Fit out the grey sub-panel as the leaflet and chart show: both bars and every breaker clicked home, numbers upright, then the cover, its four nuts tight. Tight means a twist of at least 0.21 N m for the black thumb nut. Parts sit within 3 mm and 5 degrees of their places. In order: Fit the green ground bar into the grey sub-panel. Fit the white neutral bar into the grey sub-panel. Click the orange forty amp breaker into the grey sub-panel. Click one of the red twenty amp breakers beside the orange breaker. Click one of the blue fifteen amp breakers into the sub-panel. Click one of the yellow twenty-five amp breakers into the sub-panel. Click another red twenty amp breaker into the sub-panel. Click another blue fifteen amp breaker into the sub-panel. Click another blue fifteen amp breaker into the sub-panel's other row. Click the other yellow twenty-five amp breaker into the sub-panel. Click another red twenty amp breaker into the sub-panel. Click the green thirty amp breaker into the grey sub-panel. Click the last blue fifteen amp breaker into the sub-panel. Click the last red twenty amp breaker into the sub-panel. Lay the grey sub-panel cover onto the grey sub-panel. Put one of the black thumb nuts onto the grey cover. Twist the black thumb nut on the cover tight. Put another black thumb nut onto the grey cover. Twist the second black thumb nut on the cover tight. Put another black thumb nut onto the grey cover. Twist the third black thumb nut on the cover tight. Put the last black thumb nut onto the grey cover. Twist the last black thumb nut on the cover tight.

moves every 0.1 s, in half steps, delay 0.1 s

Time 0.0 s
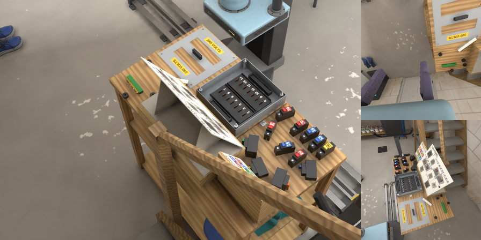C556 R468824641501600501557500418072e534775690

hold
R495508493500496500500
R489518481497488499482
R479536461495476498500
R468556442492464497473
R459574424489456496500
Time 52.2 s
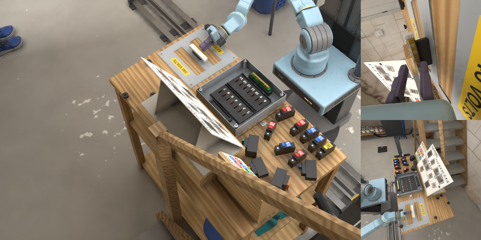C556 R503893603421531447526595516024e592840685

R492502492
R496498495
R497494497500500500495
R497492499
R497492499
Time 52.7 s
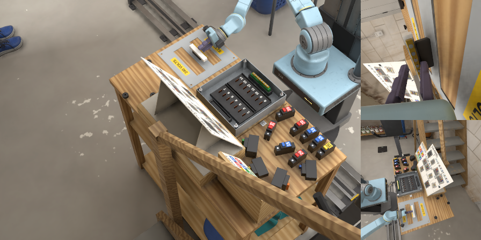C556 R502893601420531448526595516020e588840684

hold
R500496500
R500498500500500500481
hold
hold
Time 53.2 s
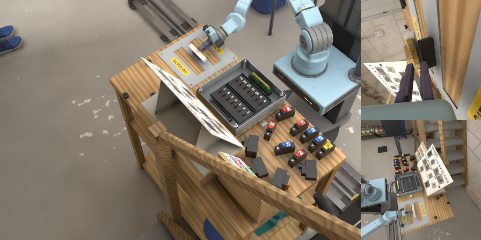C556 R502892601420531448526595516009e588839683

hold
hold
hold
R501490497499502498500
R501478493497504493500
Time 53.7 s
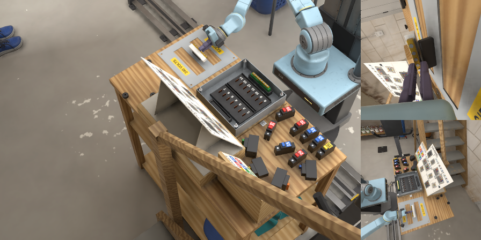C556 R502892601420531448526595516008e588839683

R503466481488508483500
R505458467478512470500
R509456446468522453500e486404434
R512458432463530440500e484384409
R514462426462536438500
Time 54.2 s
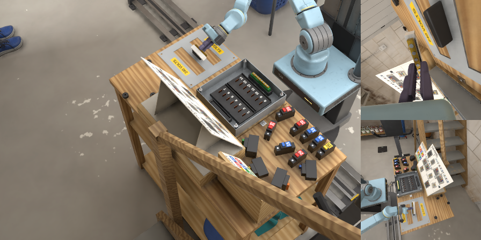C556 R503882591425544451554584492008e587821673

R515464428462542438500
R513468435467542445500
R512472447474538455500
R512476451478534459500
R507482462485526470500
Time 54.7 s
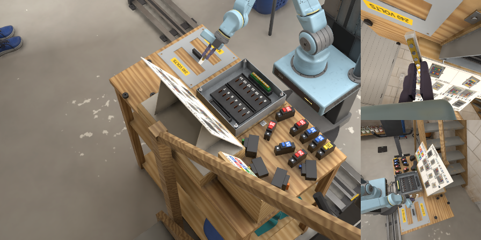C556 R507873574437567460575538447008e587791640

R503486477490518482500
R503492486493514488500
R503494486494512487500
R504494483495512489500
R504490483495514489500
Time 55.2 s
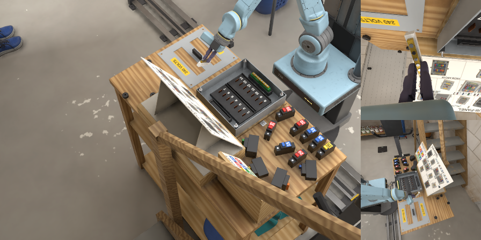C556 R507871568443574463571520432008e593780614

R503490486494514487500
R505490482493512488500
R504492485493512488500
R503494486494514487500
R506496478495520483500
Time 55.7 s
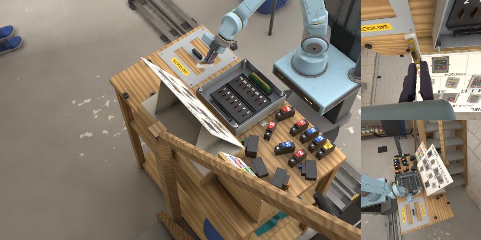C556 R508868563448578465563508423008e596777600

R508498473492524482500
R505498472491526480500e500500474
R504496474493526479500
R506496473493526479500
R509502466492532477500
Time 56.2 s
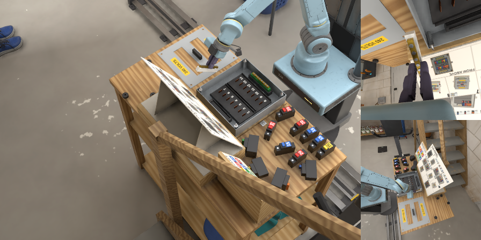C556 R510867556455585471544493410008e597777591

R508506459491540474500
R509508455492544471500
R510508452491548469500
R512510447492556466500
R514510442496562465500
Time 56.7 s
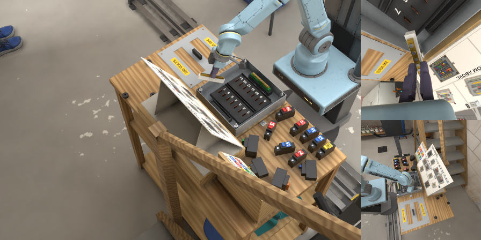C556 R513869545469593480501479402008e595779580

R516512432499572463500
R516512427501578462500
R515518430505576465500
R513524440508568473500
R510530454507550482500
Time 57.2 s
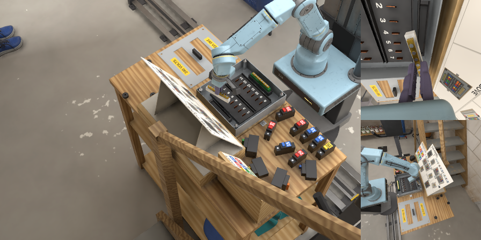C556 R517873526493600496433492426008e589786562

R507534471503532488500
R503530486501516493500
R500522496501506497500
R502510499
hold
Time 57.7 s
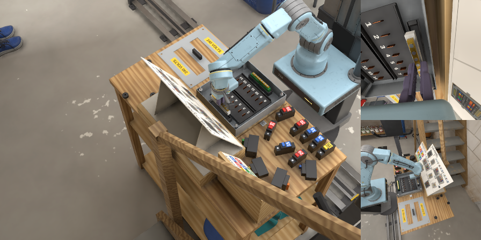C556 R518881521500600500418500443008e584792552

R500500500
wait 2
R500502500498500501500
R500504500
R497508499499500503500
R497514499497500503500
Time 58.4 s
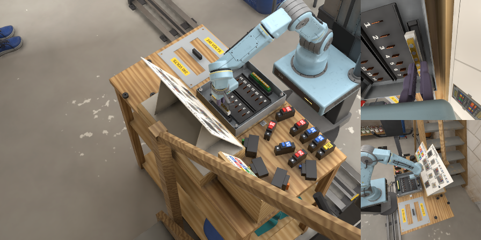C556 R518881521500600499418499443008e584792552

R499520498497500503500
R499522498
R499524498
R500524500
R500518500
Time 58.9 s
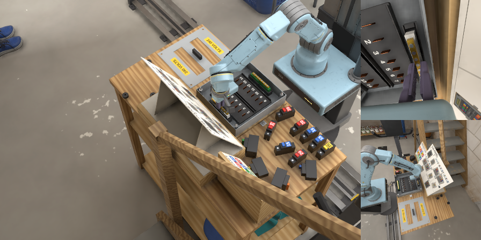C556 R518887520498600498418497443008e583794551

R499516503
hold
hold
R500510500
R501504502
R501500502
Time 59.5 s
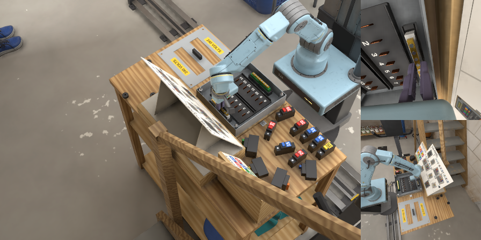C556 R518888520498600497418496443008e583794551

R499498503
R499496503
hold
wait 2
R501496502
R501494502
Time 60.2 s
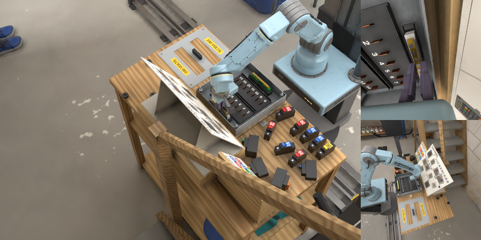C556 R518887520498600497418497443008e583794551

R501494502
R499494498
hold
hold
hold
R501496502
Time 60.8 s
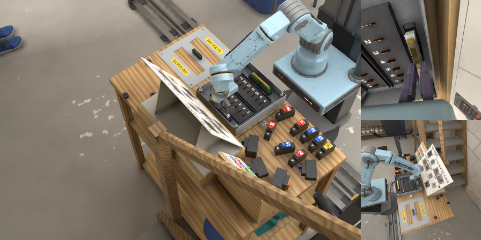C556 R518886520498600498418497443008e583793551

R501492502
R501486502
R500484500
R502486499
R500490500
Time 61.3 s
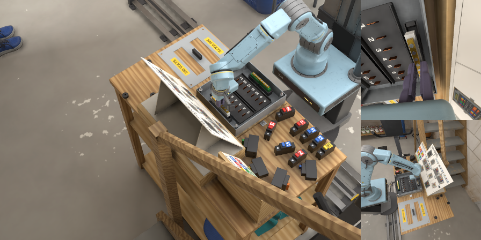C556 R518883520498600498418497443008e584792552

hold
hold
hold
R502502499
R500504500499500503500
R500510500
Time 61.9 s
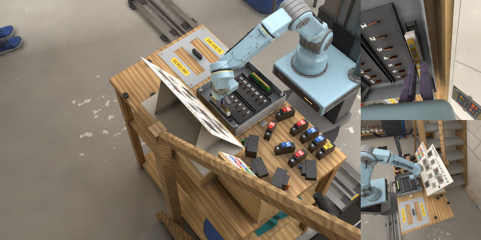C556 R518883520497600497418496443008e585792552

R500516500499500503500
R499522498
R500524500498500501500
R500524500
R500522500
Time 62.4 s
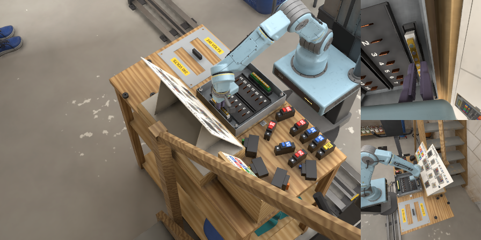C556 R518888520496600496418494443008e584793551

R501522502
R501526502
R501522502
R501520502
R501514502
R502506504
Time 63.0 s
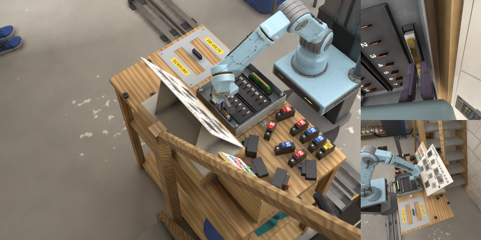C556 R518888520495600496418494443008e583793551

R502502504
R502498504
hold
hold
R502496504
R502494504
hold
R502492504
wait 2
R502492504500500500514
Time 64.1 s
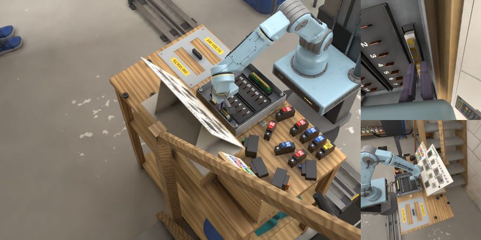C556 R518888520496600496418494443008e584793551

hold
hold
hold
R502490504
R501482502
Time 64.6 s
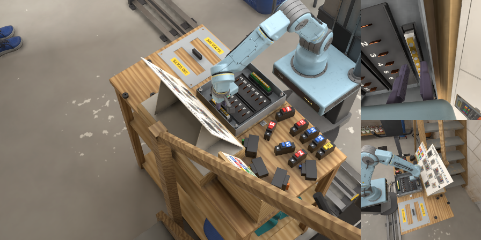C556 R517887520495600496418494443022e584793551

R507466497
R517452488
R537448475498498496516
R560446458495500493500
R580452443492500492528
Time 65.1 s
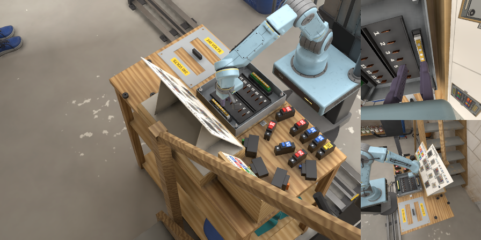C556 R523876516497600495418495442031e589790554

R596460430492500491500
R603464427492500491500
R605464426492498491500
R603464427490498491500
R603464427490500491500
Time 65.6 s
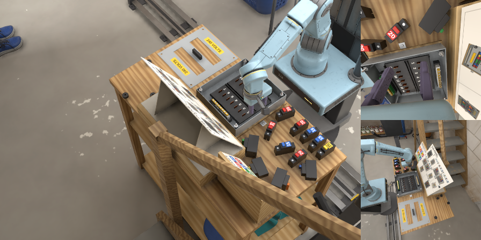C556 R550865497505599487418496442053e602784556

R603464427491500489500
R603464427491500489500
R605464426490500491500
R606462428490498491500
R600464430492498491500
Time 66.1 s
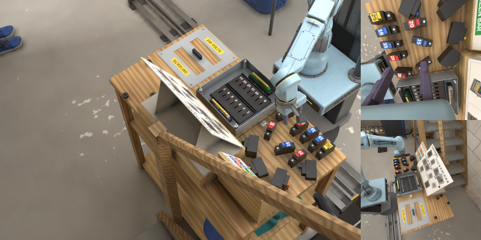C556 R579855476513597478418498443053e612782556

R589468435492500491500
R572474449492500492500
R548484466494500496500
R526492480
R510496493
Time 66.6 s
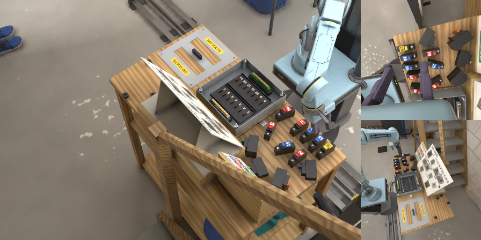C556 R599848462519594472418499443053e617783552

hold
hold
hold
R492510491502496504500
R483524481507492510500
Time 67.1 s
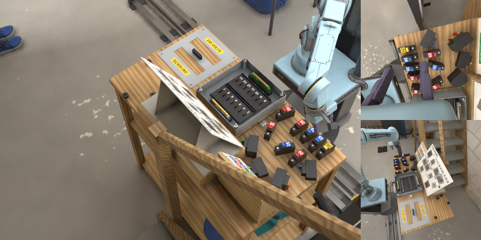C556 R599848462519594472418499443053e618783552

R471542464514486522500
R461556451518480531500
R451570438525476537500
R444578433530474539500
R444578433532472538500
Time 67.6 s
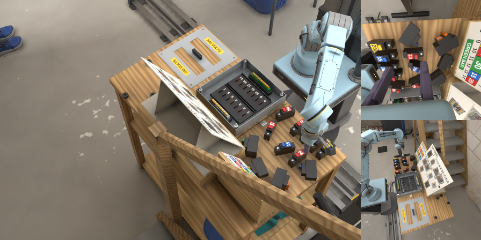C556 R589863450497600491431491428053e617794534

R446576436531472537500
R454564446529478531500
R462552453526482524500
R467542460521484519500
R474534470516488517500
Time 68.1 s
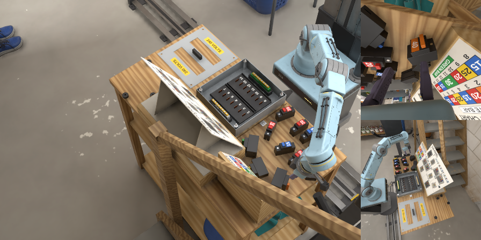C556 R576880434469594514451497413053e615825507

R482524479511492510500
R492510491504496505500
hold
hold
hold
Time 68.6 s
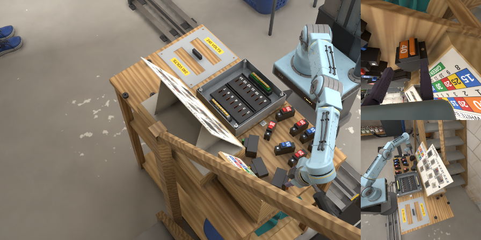C556 R573884431462591518456500410053e613841501

R499510498
R497522499
R496540500
R496548502
R497546503
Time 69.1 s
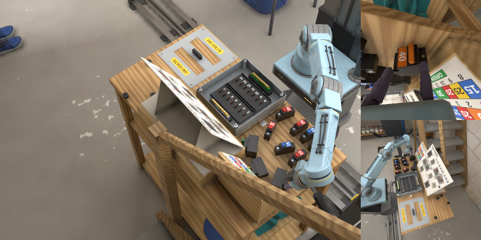C556 R572891431463591518456500410053e613841500

R496534506
R498520505
R500508504
hold
R501500502
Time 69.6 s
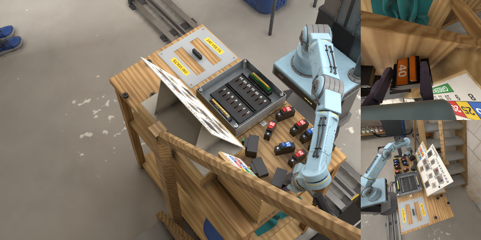C556 R572897432462591518456500410053e614840501

R500500500501500502460
R500500500501500502460
R500500500500500500460
R500500500500500500490
R500500500500500500490
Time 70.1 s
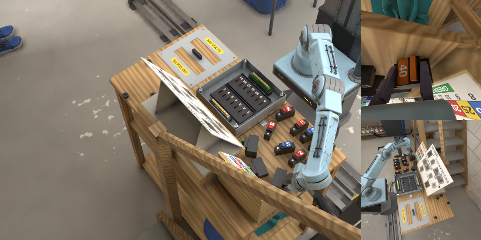C556 R572897432462591518456500410043e614840501

R500500500500500500490
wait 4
R499490503499500498500
R497476508497500497500
R491456526491502493500
R487446541484504488500
